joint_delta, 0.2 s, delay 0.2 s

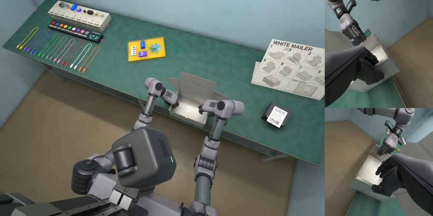R joints 38 -5 86 39 -111 -63, 571 -114 106, 1 7 -100, 10 99 7, 30, tips 15 24 124, 22 69 125, 5 69 125, -11 40 67, -27 37 60. L joints 37 -5 78 41 -108 -73, 566 103 54, 0 -11 -99, 3 99 -11, 6, tips 15 -36 124, 21 -56 125, 5 -56 125, -12 -43 56, -28 -40 51. Torso joints 469. Base. Camera 170 -109 1109, 31 23 -92, 39 -92 -10

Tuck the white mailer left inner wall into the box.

R478523477523508445499t500500500i500500500m500500500r500500500l500500500 L499499496499501499494t501493498i500504499m500505498r500500501l500500499 B500500500
